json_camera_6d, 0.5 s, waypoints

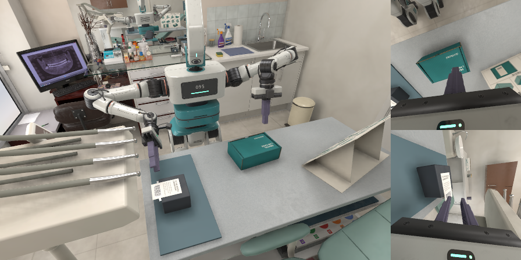R -166 150 845, 20 78 -60, -21 -56 -80, 30. L 342 -45 1014, 7 93 35, 99 -10 8, 0. Base. Camera 742, -4 -82 -58
{"right": {"position": [-0.166, 0.150, 0.845], "rotation": [0.956, -0.289, -0.055, -0.215, -0.558, -0.801], "gripper": 0.030}, "left": {"position": [0.342, -0.045, 1.014], "rotation": [-0.110, -0.344, 0.933, 0.992, -0.103, 0.079], "gripper": 0.000}, "base": [0.000, 0.000, 0.000]}

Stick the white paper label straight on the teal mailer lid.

{"right": {"position": [-0.184, 0.205, 0.866], "rotation": [0.964, -0.184, 0.190, 0.003, -0.709, -0.705], "gripper": 0.030}, "left": {"position": [0.345, -0.045, 1.013], "rotation": [-0.152, -0.332, 0.931, 0.985, -0.131, 0.114], "gripper": 0.000}, "base": [0.000, 0.000, 0.000]}
